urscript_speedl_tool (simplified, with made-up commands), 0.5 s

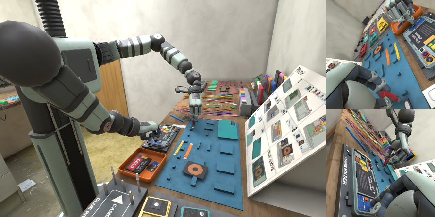R -53 351 537, 27 95 17, 79 -32 52, 0, tips 18 37 68, 14 41 105, 5 36 63, -9 34 56. L 119 329 661, -1 99 -17, 8 17 98, 5, tips 12 -30 104, 19 -48 105, 5 -48 105, -9 -36 47. Base. Camera 381, -2 38 93, 100 6 0

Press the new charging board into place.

right: speedl(in_tool([-0.005, -0.001, 0.035, 0.00, 0.00, 0.00]), a=5)
right: rq_move(255)
right: set_thumb([0.000, 0.000, 0.000])
right: set_index([0.001, -0.002, -0.001])
right: set_middle([0.000, 0.000, 0.000])
right: set_ring([0.000, 0.000, 0.000])
left: speedl(in_tool([0.001, 0.000, -0.001, 0.00, 0.00, 0.00]), a=5)
left: rq_move(255)
left: set_thumb([0.000, 0.000, 0.000])
left: set_index([0.000, 0.000, 0.000])
left: set_middle([0.000, 0.000, 0.000])
left: set_ring([0.000, 0.000, 0.000])
set_base([0.000, 0.000, 0.000])
